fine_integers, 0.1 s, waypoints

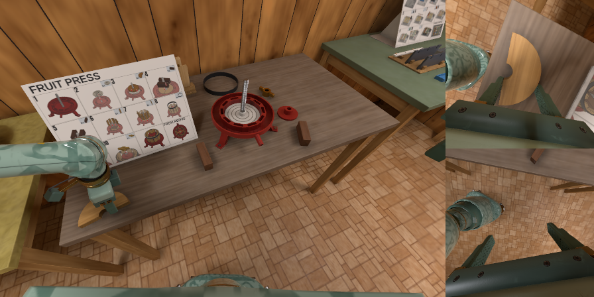R 364 -370 324, 1 1 -100, 70 -71 0, 110. L 357 345 21, -9 17 -98, 84 54 1, 66. Base. Camera 156 1 546, 61 1 -80, 1 -100 0
36448,-37048,32356,-29023,-11958,-182,11000,35662,34458,2073,-14232,-26102,-1542,6576,0,0,0

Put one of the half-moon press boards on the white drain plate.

36460,-37010,32405,-29008,-12016,-188,11000,36208,33464,5131,-14304,-26136,-1459,5601,0,0,0
